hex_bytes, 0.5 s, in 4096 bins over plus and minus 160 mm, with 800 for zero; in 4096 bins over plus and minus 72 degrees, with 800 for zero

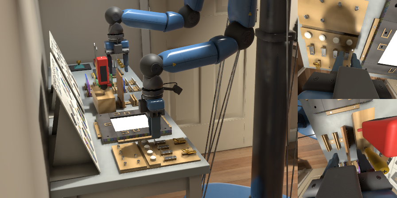R -148 432 1648, 0 100 0, -97 1 -23, 56. L -6 534 1214, 0 100 0, -24 0 97, 26. Base. Camera 585, -2 33 95, 100 5 0

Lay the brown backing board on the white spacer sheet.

800806882800800800AE2800800800800800800B9A800800800
